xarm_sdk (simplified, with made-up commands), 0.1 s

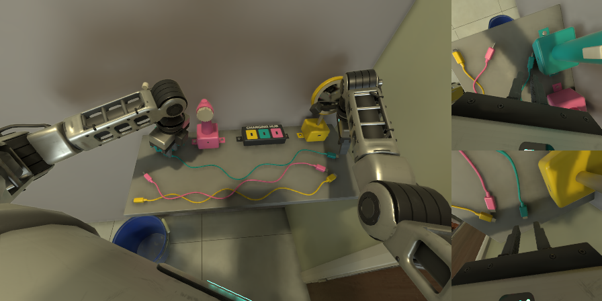R 581 -177 57, 3 -27 -96, 99 10 0, 28. L 387 305 55, 2 24 -97, 99 -10 0, 17. Base. Camera 110 26 513, 57 21 -79, 35 -94 0
right.set_servo_cartesian([581.0, -177.3, 56.9, -179.9, 15.9, 95.9])
right.set_gripper_position(220)
left.set_servo_cartesian([386.8, 304.8, 55.4, -179.8, -14.1, 84.1])
left.set_gripper_position(132)
base.move(0.0, 0.0, 0.0)

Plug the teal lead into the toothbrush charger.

right.set_servo_cartesian([580.6, -177.5, 53.5, -179.9, 15.9, 95.4])
left.set_servo_cartesian([387.5, 305.7, 52.0, -180.0, -13.9, 84.7])
